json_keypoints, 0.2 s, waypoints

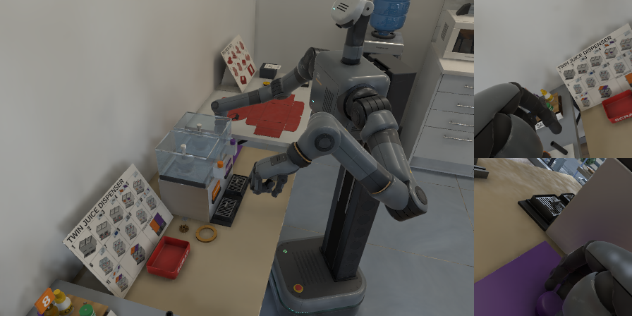R 442 -437 34, 1 7 -100, 19 98 7, 36, tips 17 21 123, 26 73 125, 6 73 124, -13 40 66. L 450 430 503, 9 -1 -100, -98 17 -9, 20, tips 17 -21 123, 26 -71 125, 6 -43 74, -13 -40 66. Base. Camera 644 1095 1115, -14 -79 -59, -99 17 1
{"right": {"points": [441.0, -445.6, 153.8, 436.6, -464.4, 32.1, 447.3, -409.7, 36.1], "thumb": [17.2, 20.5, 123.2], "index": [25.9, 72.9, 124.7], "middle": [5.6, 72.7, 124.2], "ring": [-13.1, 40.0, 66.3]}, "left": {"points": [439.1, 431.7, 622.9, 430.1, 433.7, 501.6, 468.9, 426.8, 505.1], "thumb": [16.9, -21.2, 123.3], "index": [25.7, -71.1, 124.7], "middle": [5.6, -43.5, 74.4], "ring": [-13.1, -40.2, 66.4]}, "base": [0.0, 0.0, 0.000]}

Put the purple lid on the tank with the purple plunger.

{"right": {"points": [440.8, -445.8, 148.7, 438.9, -452.6, 27.9, 444.8, -422.6, 30.0], "thumb": [17.2, 30.5, 123.2], "index": [24.9, 60.9, 124.7], "middle": [5.6, 61.8, 124.2], "ring": [-13.2, 40.0, 66.0]}, "left": {"points": [438.8, 431.8, 623.0, 429.6, 433.8, 501.7, 468.8, 426.9, 505.2], "thumb": [17.1, -20.7, 123.3], "index": [26.1, -71.1, 124.7], "middle": [5.6, -43.5, 74.5], "ring": [-13.2, -40.1, 66.2]}}
